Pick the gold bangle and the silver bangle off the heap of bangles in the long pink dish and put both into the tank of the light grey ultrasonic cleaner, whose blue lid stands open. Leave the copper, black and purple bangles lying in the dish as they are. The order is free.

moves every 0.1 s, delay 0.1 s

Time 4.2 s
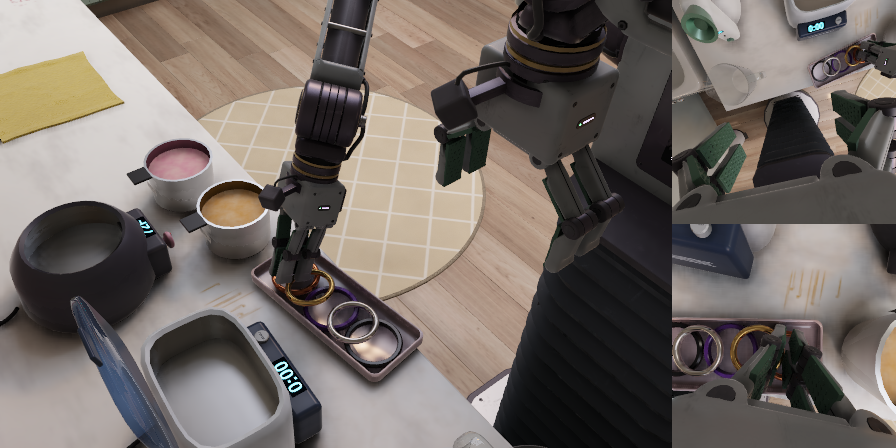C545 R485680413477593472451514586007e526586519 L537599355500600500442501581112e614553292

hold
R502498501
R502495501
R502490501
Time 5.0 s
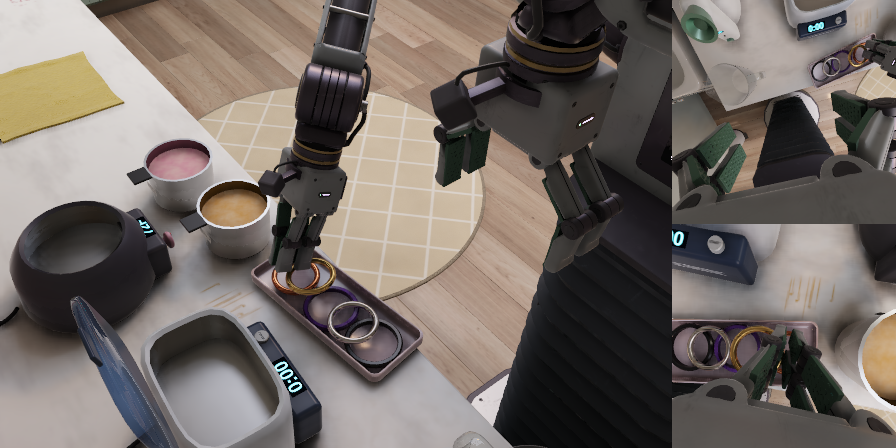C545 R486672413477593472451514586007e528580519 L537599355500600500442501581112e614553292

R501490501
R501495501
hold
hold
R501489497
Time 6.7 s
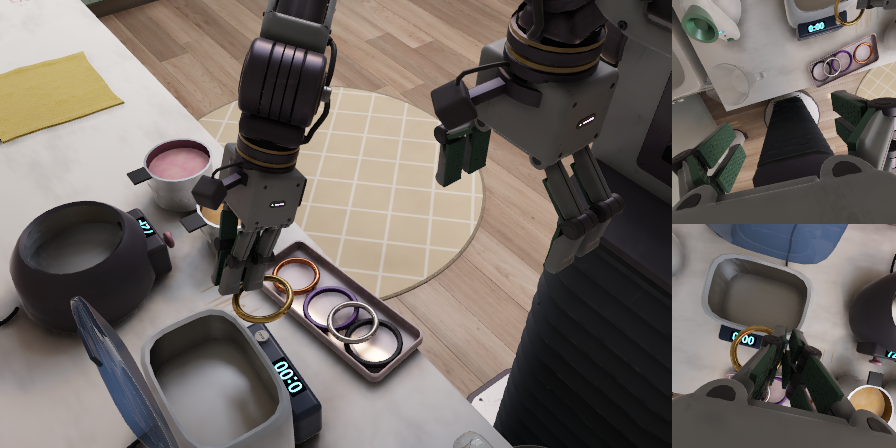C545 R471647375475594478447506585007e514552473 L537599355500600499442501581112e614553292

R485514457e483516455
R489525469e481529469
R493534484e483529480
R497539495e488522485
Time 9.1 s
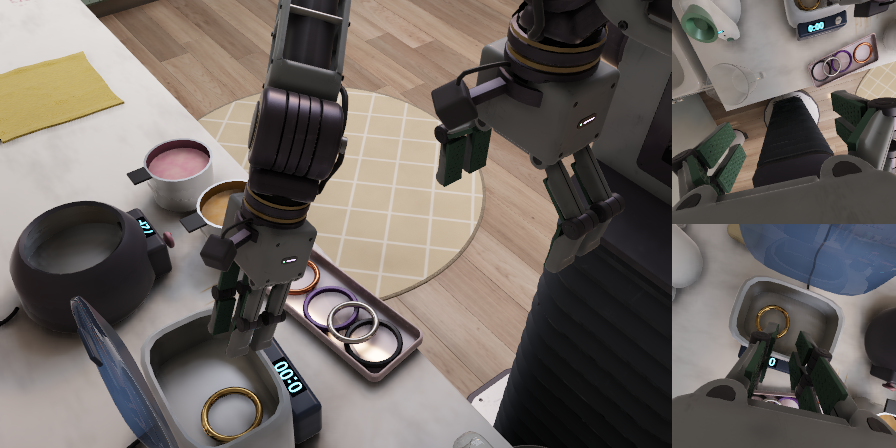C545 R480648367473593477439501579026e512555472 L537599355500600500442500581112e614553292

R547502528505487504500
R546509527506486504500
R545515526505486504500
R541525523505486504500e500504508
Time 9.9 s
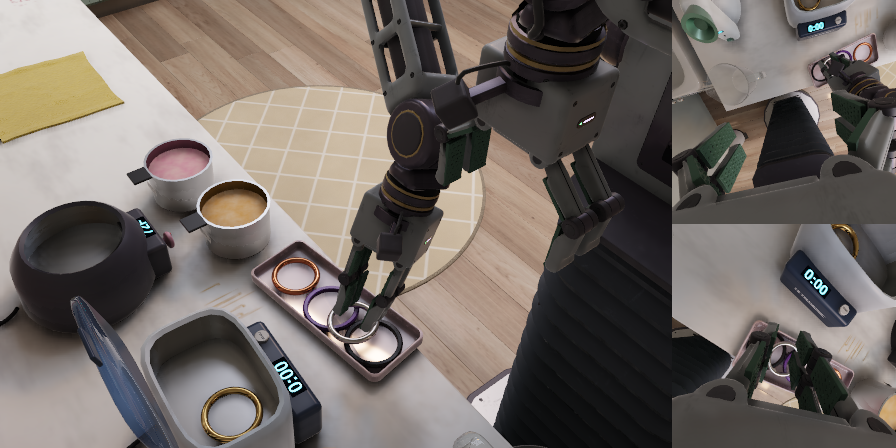C545 R511668385471593478417487553026e513556479 L537599355500600500442501581112e614553292

R508525503e490511485
R504513501e494506490
Re498503494
hold
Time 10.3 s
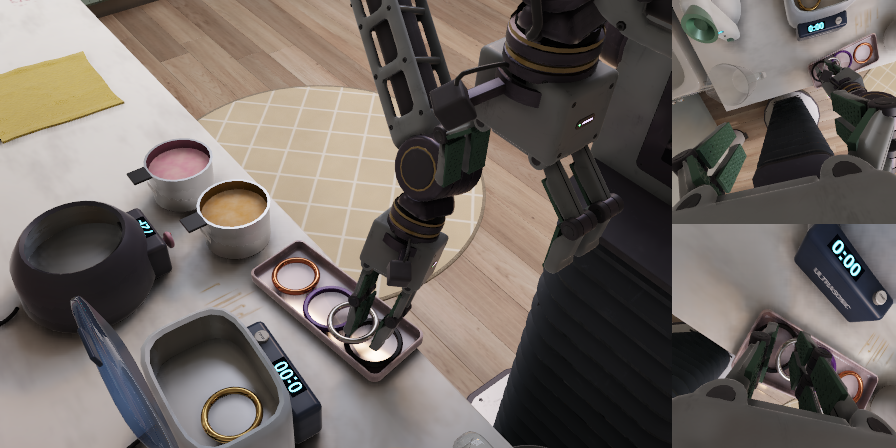C545 R512675386471593478416487553026e510558475 L537599355500600500442501581112e614553292

hold
hold
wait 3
R501499499
hold
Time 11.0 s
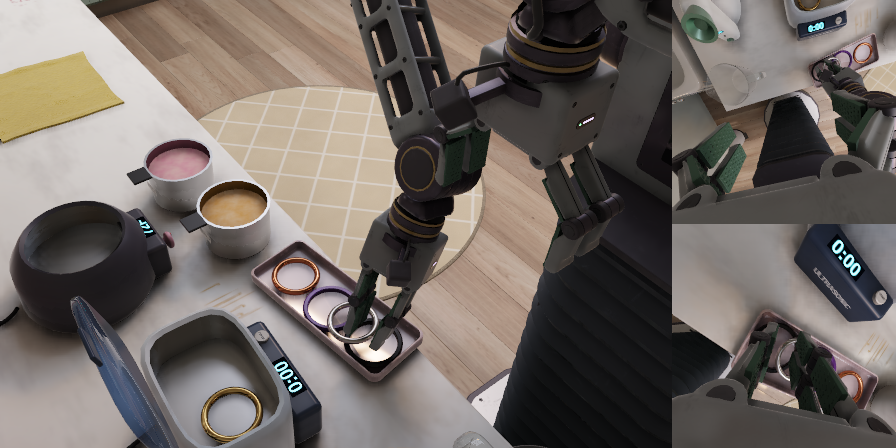C545 R512675386471593478416487553026e511558475 L537599355500600500442501581112e614553292

hold
hold
R501506501
R500512502
R500511502
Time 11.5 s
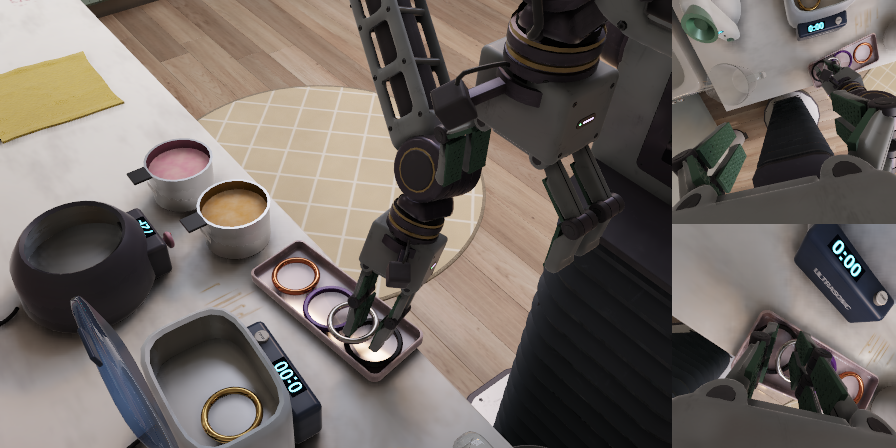C545 R512677386471593478416487553026e509560474 L537599355500600500442501581112e614553292

R501505500500500501500
hold
hold
hold
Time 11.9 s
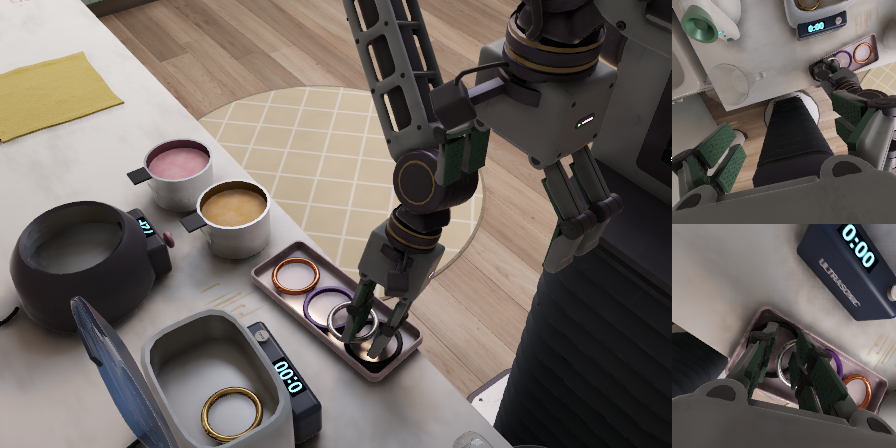C545 R512680386470593478416486553026e509561473 L537599355500600500442501581112e614553292

R501499500500500500474
hold
hold
hold
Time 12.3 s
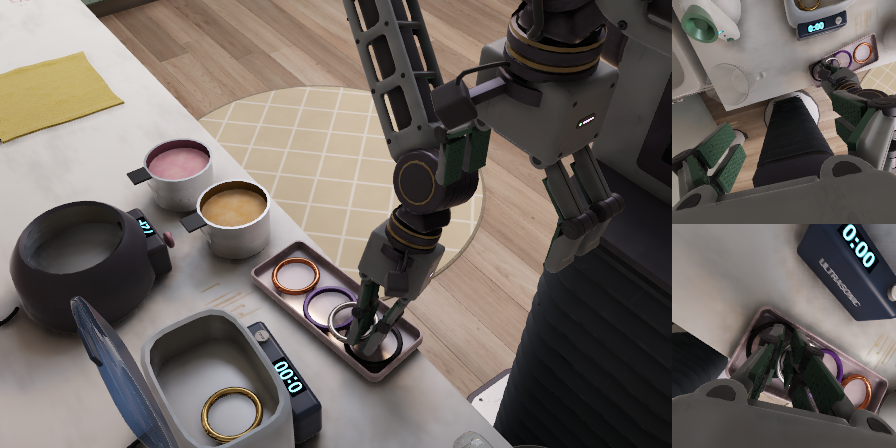C545 R512680386471593478416486553008e509561473 L537599355500600500442501581112e614553292

hold
hold
R502496500
R502492500
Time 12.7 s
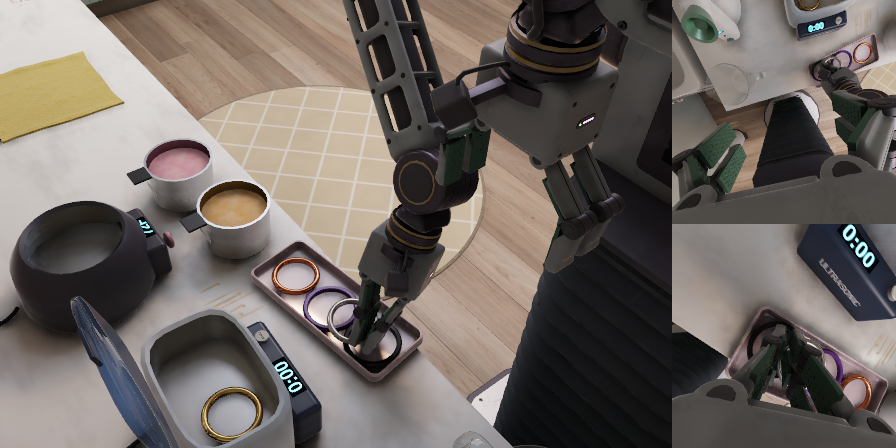C545 R512680386471593478416486553007e509561473 L537599355500600500442501581112e614553292

R501487500
R501480500
R502478500
R502480500
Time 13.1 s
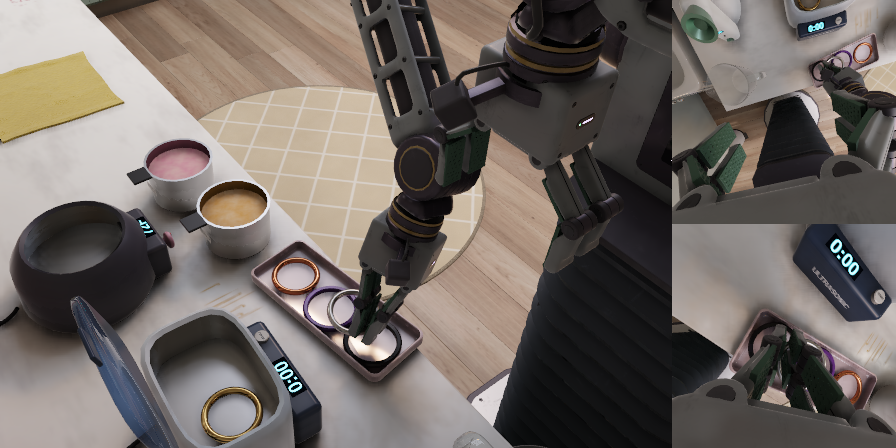C545 R512673386471593477416486553007e512557476 L537599355500600500442501581112e614553292

R501487500
hold
R501498500
hold
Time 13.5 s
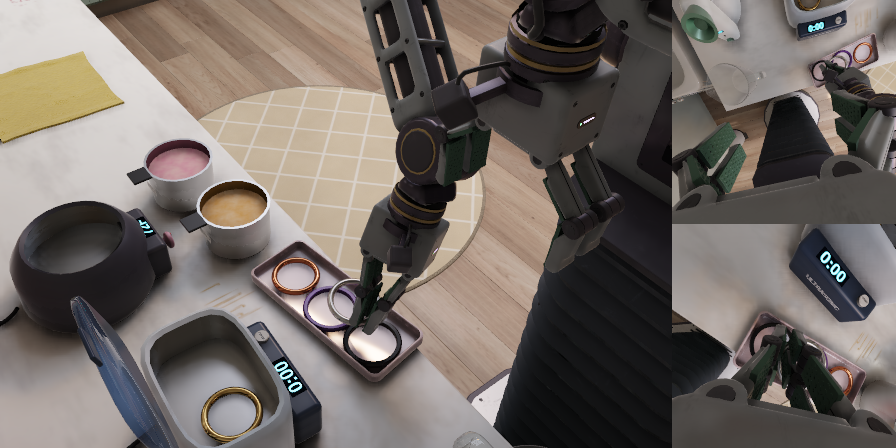C545 R512670386471593478416486553007e513556478 L537599355500600500442501581112e614553292

hold
R499490499500501500500e501500503
R496480496500503499500e504497507
R490468492499506499500e507493508
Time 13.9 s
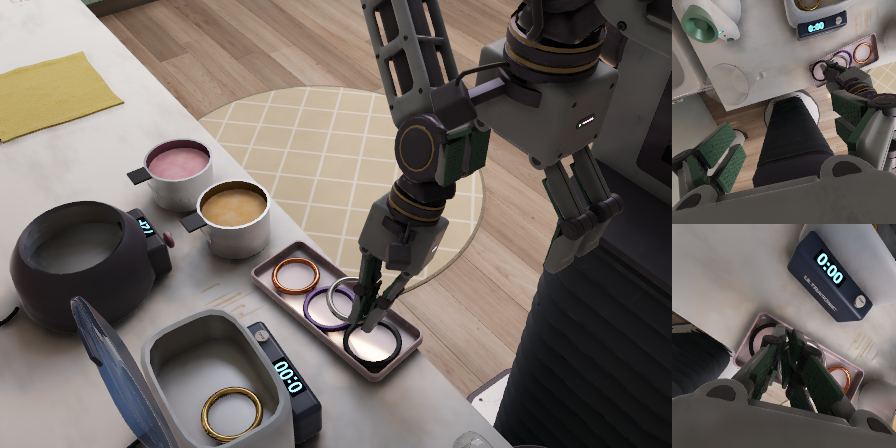C545 R511666385471593478417487555007e514555480 L537599355500600500442501581112e614553292

R484460489498509498500
R477459483497511497500
R469464478497513497500
R463474474497514497500e495498481
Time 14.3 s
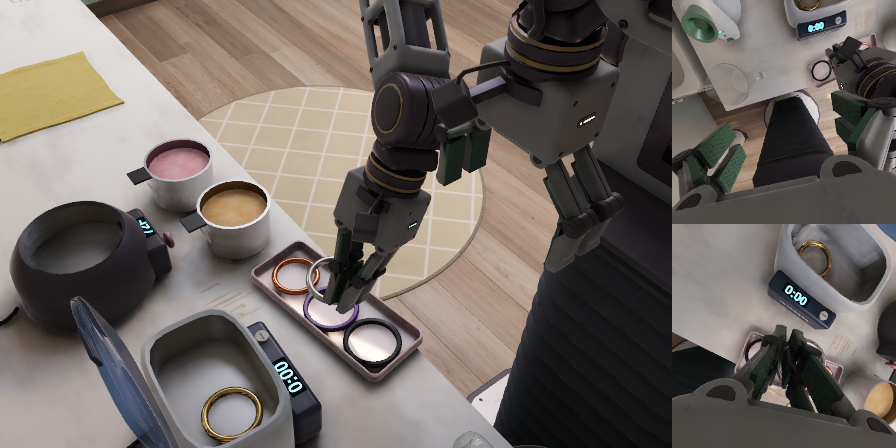C545 R501651379471593479426492567007e517552481 L537599355500600500442501581112e614553292

R459482471497515497500e486510479
R457491471497514498500e483514474
R455497471497513498500e486511469
R456501470497510499500
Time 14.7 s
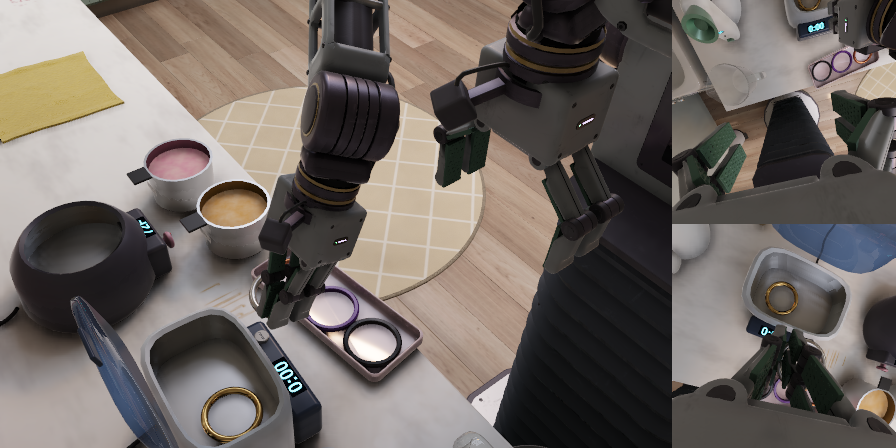C545 R482647367472594482442498581007e511555471 L537599355500600500442501581112e614553292

R458506471498506499500
R466515476498503500500
R475525483499501501500
R487533492
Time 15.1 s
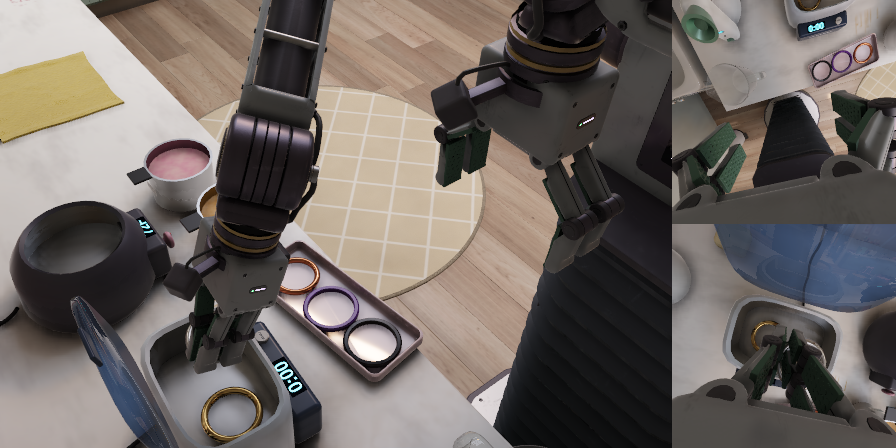C545 R466653357472594482447500585007e507560457 L537599355500600500442501581112e614553292

R497535498
R501528501e493515491
R502518501e495511494
R502508501
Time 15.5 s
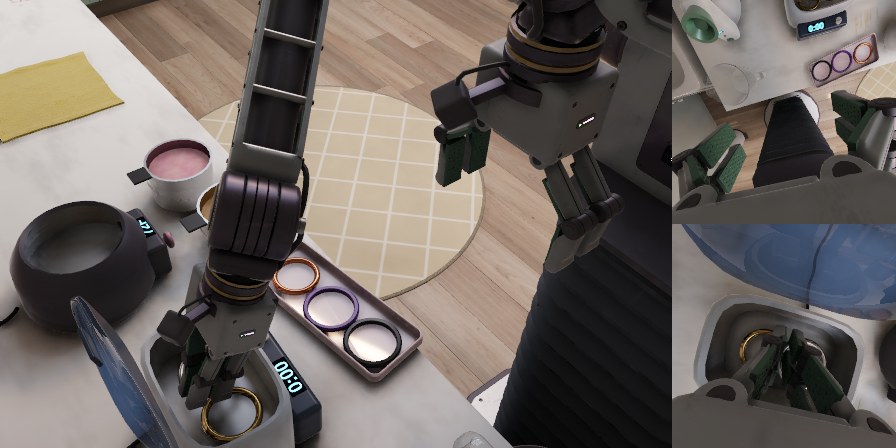C545 R465666356471594482447500585007e505565454 L537599355500600500442501581112e614553292

R502502500
hold
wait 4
R502498501
hold
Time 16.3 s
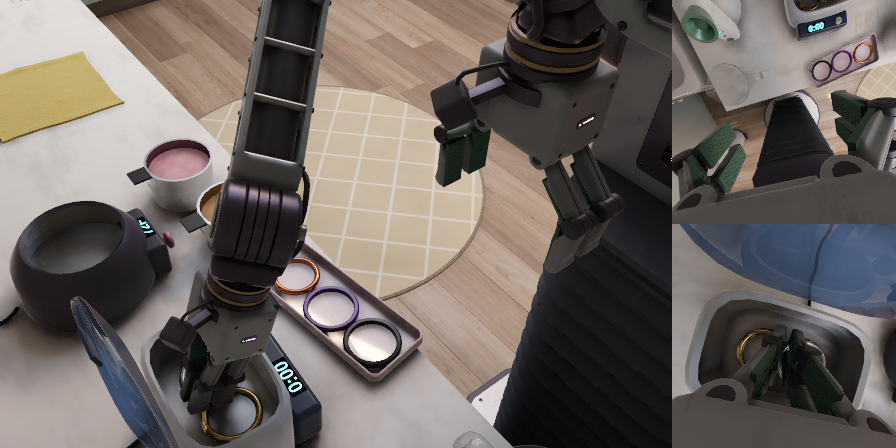C545 R465667356471594482447500585007e505565453 L537599355500600500442501581112e614553292

hold
hold
R501498500500500500519
hold
hold
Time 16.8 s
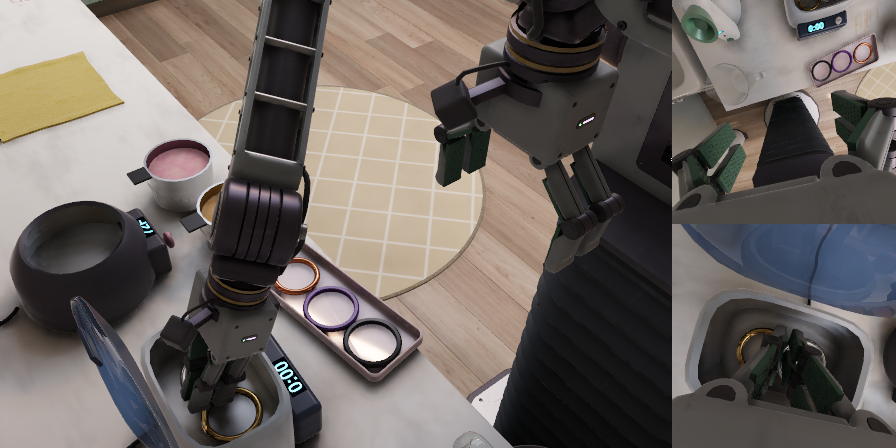C545 R465666356471594482447500585014e505565454 L537599355500600500442501581112e614553292

hold
R502493500
R502484500
R503470501
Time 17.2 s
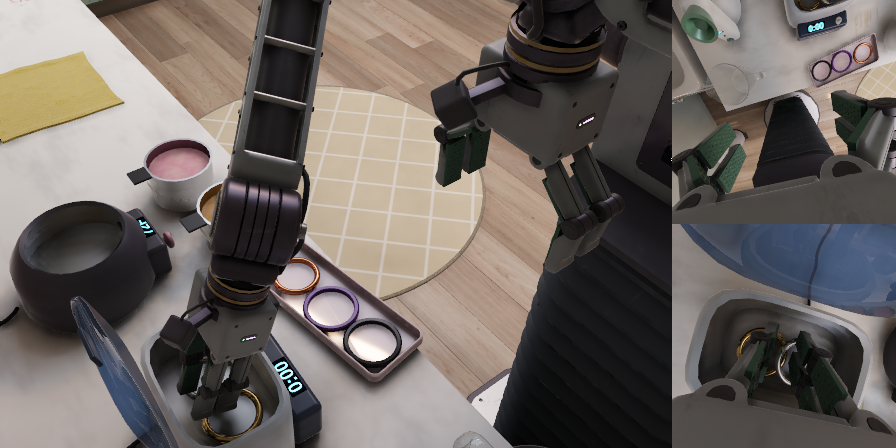C545 R465665356471594482447500585026e505564454 L537599355500600500442501581112e614553292

R506457503
R513450507500500500540
R521450512500500500540e510484522
R527453517500500500540e511486526
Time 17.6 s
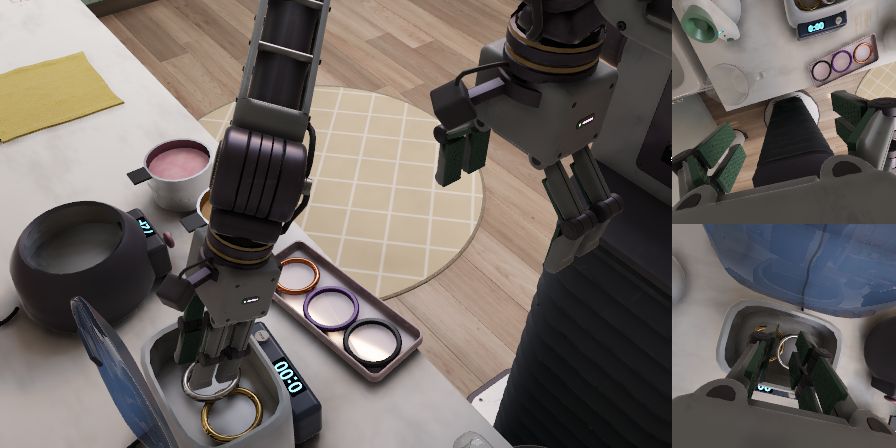C545 R468648358471594481447500585032e509556463 L537599355500600500442501581112e614553292

R531458520501500500540e512487527
R529466518501500500540
R523475513501500500534
R514486508
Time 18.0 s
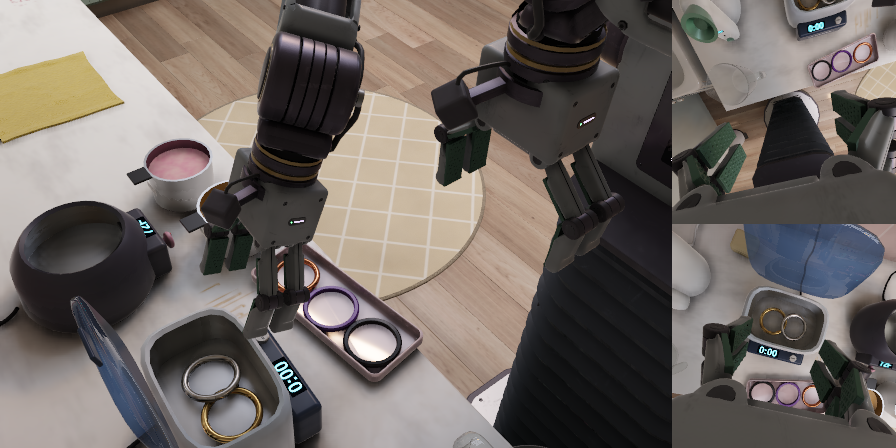C545 R480631366471594481446500584102e515552474 L537599355500600500442501581112e614553292

R506494503
hold
hold
hold
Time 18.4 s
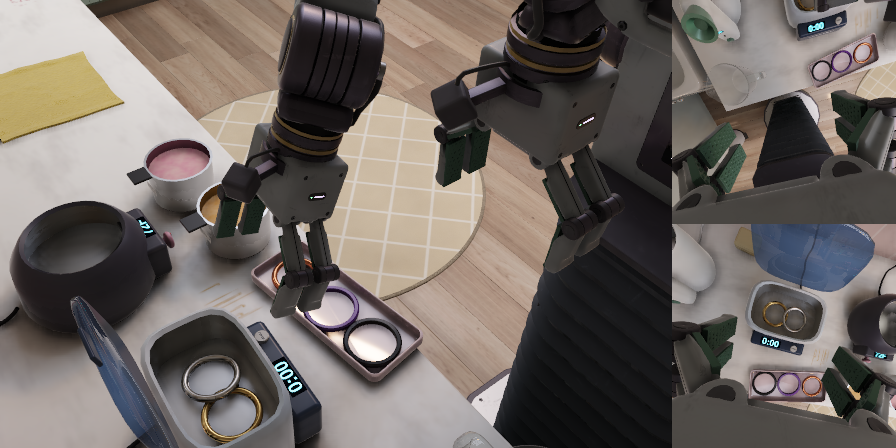C545 R482629367471594482447500584112e515551474 L537599355500600500442501581112e614553292

hold
hold
hold
hold
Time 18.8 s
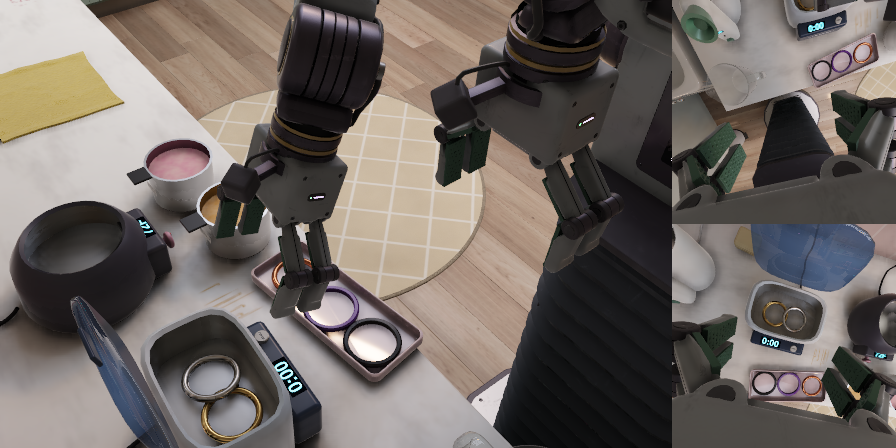C545 R482629367471594482447500584112e515551474 L537599355500600500442501581112e614553292

hold
hold
hold
hold
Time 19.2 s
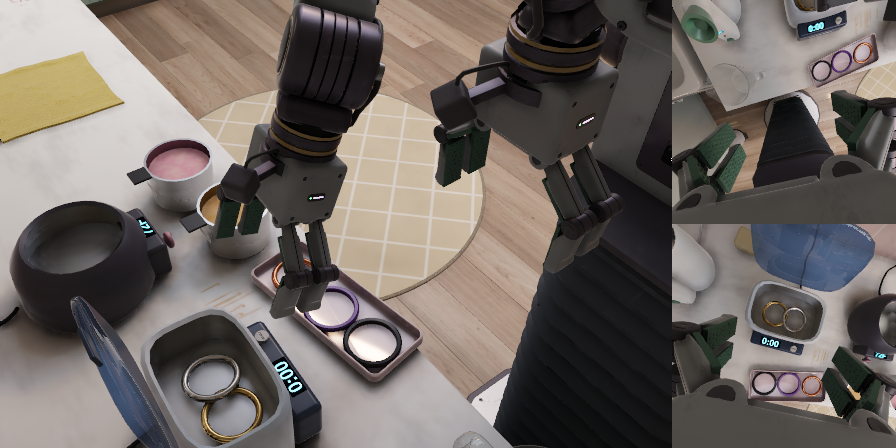C545 R482629367471594482447500584112e515551474 L537599355500600500442501581112e614553292

R502498500
hold
hold
hold
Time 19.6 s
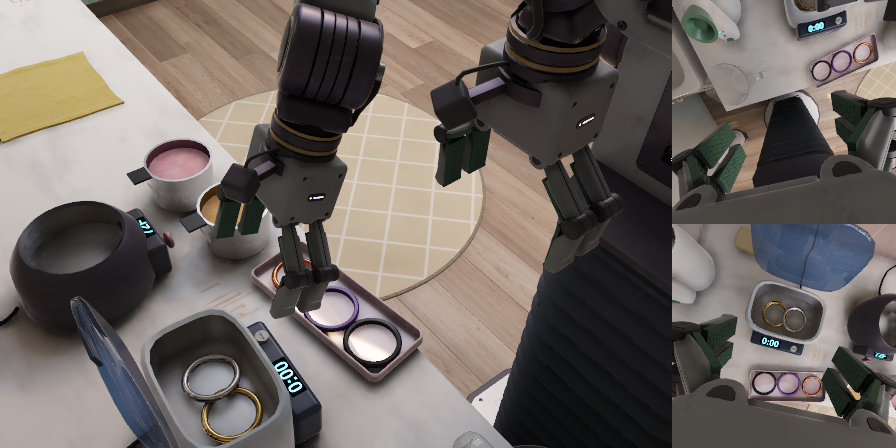C545 R482629367471594482447500584112e515551474 L537599355500600500442501581112e614553292

done
